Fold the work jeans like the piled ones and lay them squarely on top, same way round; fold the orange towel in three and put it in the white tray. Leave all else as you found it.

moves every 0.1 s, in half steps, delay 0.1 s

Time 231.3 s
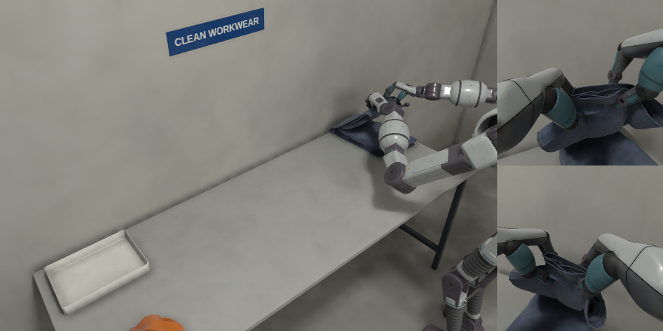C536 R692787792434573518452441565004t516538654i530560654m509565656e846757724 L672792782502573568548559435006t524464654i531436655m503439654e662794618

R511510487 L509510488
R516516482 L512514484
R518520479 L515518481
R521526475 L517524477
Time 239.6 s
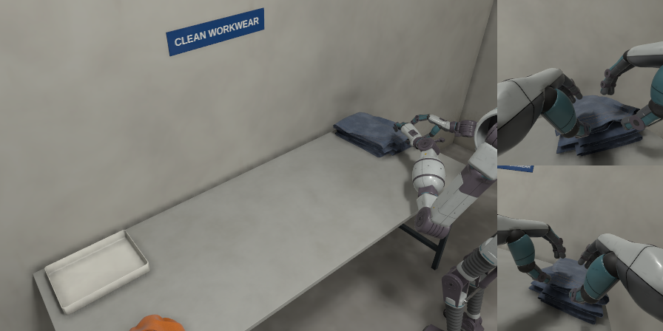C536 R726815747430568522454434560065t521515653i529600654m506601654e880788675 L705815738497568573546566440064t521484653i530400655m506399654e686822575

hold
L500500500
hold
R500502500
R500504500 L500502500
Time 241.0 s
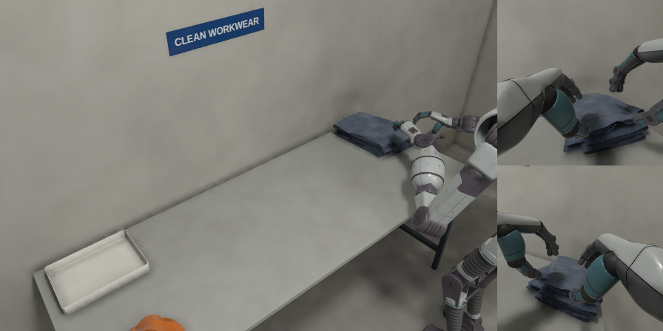C536 R731809748436574521452440564065t521515653i529600654m506601654e887772685 L701809734497574567549560437064t521484653i530400655m506400654e680820576

R540438524487506473500 L452442458473494496500e443472524
R539444526487504473500 L447444461470496496500e438466529
R538450532488500470500 L441450464469500497500
R533450536488498470500 L437450468469502497500
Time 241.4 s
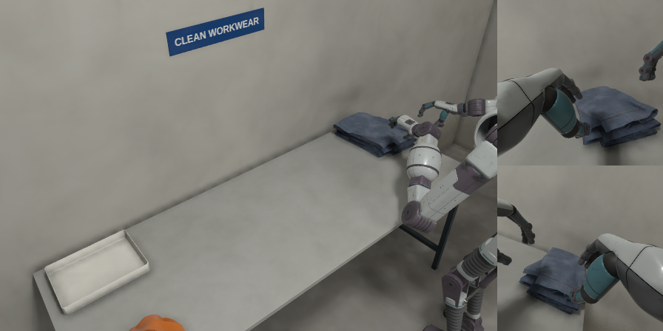C536 R740797753452586517445456571065t521515653i529600654m506601654e891742700 L691798725497585552554546429064t521484653i530400655m506400654e668813581

R529452541488498470500 L432456471467502498500
R526454543491498471500 L429456477468504499500
R522456545491498471500 L424458482468506499500
R519460547491496471500 L419460485468508499500e430438538
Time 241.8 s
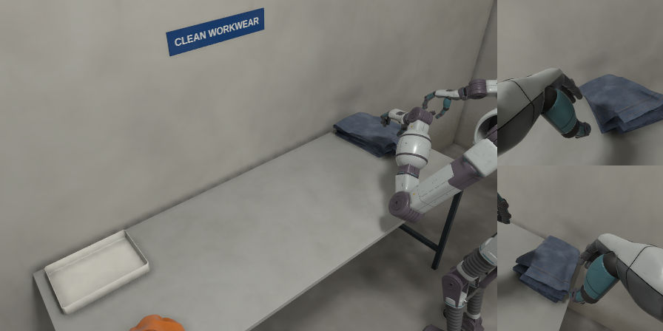C536 R747788762471595510437473573064t521515653i529600654m506601654e889732706 L677789718498595533553529420064t521484653i530400655m506400654e655804587

R513466550491494471500 L416466489468508499500e432434535
R508470553491494471500 L415470494468510499500
R503474548493494474500 L426478497472510499500
R501484540494494481500 L438484499478508501500
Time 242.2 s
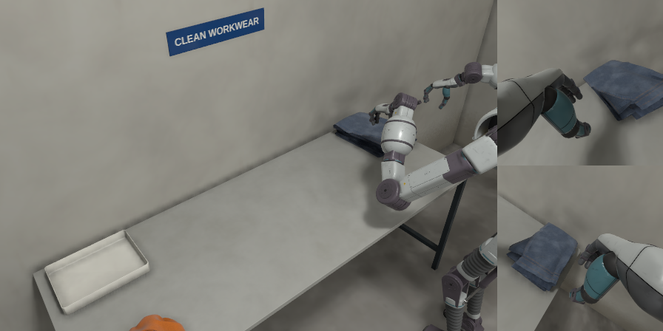C536 R750781772491600503431492572064t521515653i529600654m506601654e880736712 L659783715500599510547509412064t521484653i530400655m506400654e642791594

R501490527497496486500 L459490500484506500500
R501492515500498491500 L473490501491504500500
R501496506500498496500 L488496500496502500500
hold
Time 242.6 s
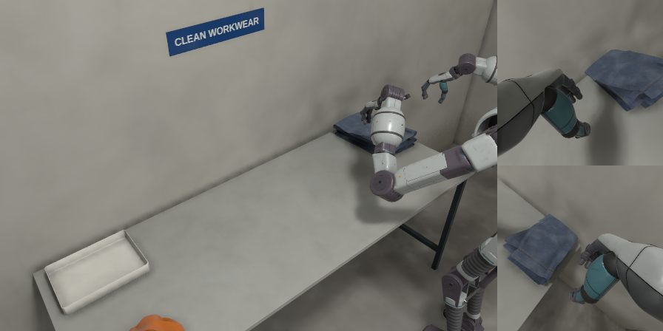C536 R751779777500600500428500570064t521515653i529600654m506601654e875738715 L651781715500600500544500410064t521484653i530400655m506400654e639786596

hold
L500500500
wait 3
B500501500
B500502500
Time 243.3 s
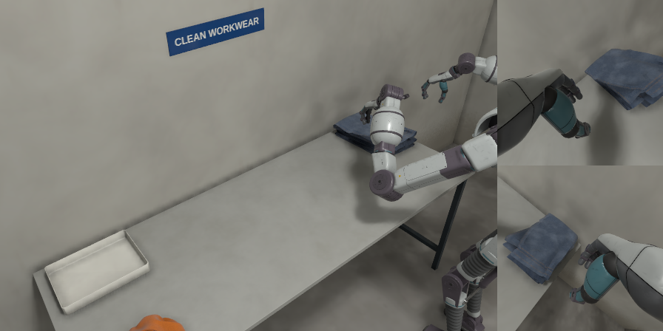C536 R751779777500600500428500570064t521515653i529600654m506601654e875738715 L651781715500600500544500410064t521484653i530400655m506400654e639786596

B500504500
B500505500
B500506500
B500507500
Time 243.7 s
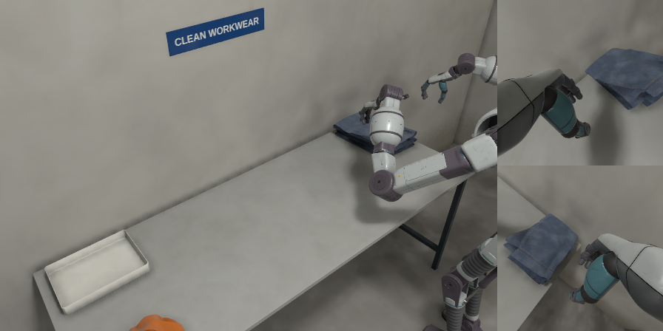C536 R750779776500600500428500570064t521515653i529600654m506601654e874738714 L650781714500600500544500410064t521484653i530400655m506400654e637786595

B499509500
B499510500
B500511500
B500512500
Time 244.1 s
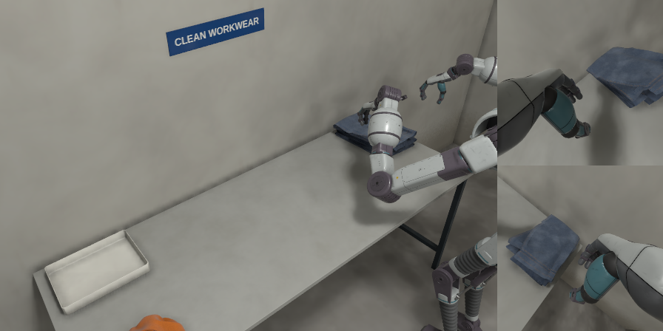C536 R747779774500600500428500570064t521515653i529600654m506601654e871738712 L647781711500600500544500410064t521484653i530400655m506400654e634786592

B500513500
B499514500
B499516499
B499517499
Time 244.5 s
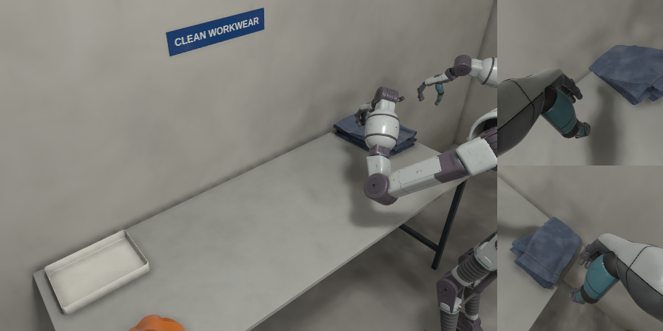C536 R742779770500600500428500570064t521515653i529600654m506601654e866738708 L643781708500600500544500410064t521484653i530400655m506400654e630786589

B500518500
B500519500
B500520500
B499521500
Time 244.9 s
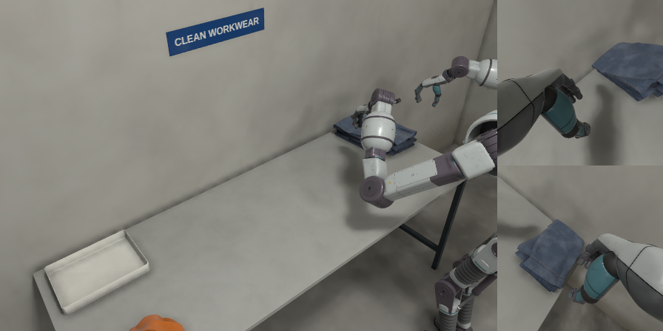C536 R736779766500600500428500570064t521515653i529600654m506601654e860738703 L637781703500600500544500410064t521484653i530400655m506400654e623786584

B499522500
B499523500
B499525500
B499526500
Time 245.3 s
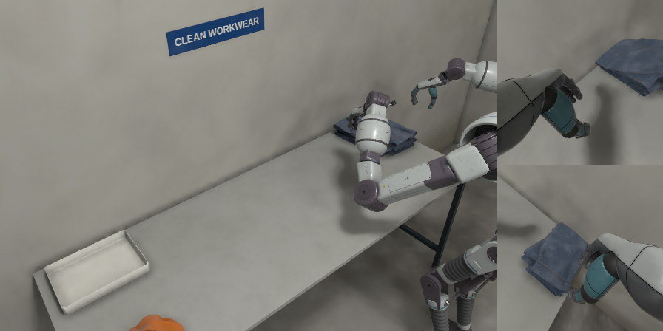C536 R729779760500600500428500570064t521515653i529600654m506601654e852738697 L629781697500600500544500410064t521484653i530400655m506400654e616786578

B499527499
B500527499
B500528500
B499529500
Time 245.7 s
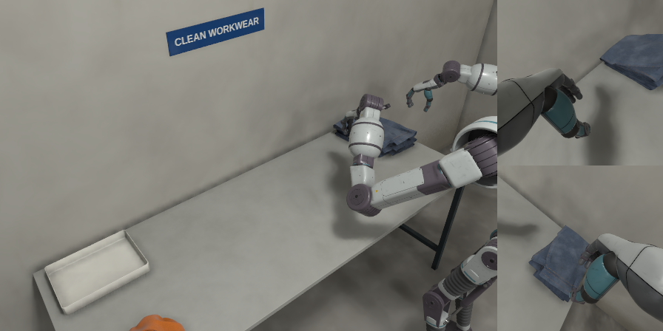C536 R722779754500600500428500570064t521515653i529600654m506601654e846738692 L622781691500600500544500410064t521484653i530400655m506400654e609786573

B499530500
B499531499
B499532500
B499533500
